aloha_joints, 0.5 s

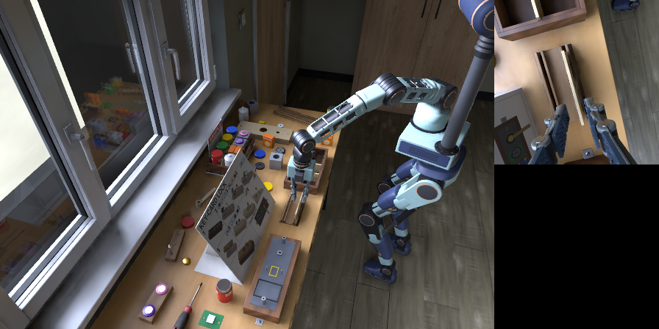R joints -71 63 -15 55 13 65 130, 319 591 114, 1 -2 -100, -95 -31 0, 26. Torso joints 355. Base. Camera -166 1540 1214, 46 -59 -66, -80 -59 -3
[-1.236, 1.094, -0.256, 0.952, 0.235, 1.135, 2.273, 0.19, 0.355, 0.000, 0.000, 0.000]

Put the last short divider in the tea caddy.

[-1.228, 1.125, -0.247, 0.960, 0.246, 1.091, 2.269, 0.19, 0.355, 0.000, 0.000, 0.000]
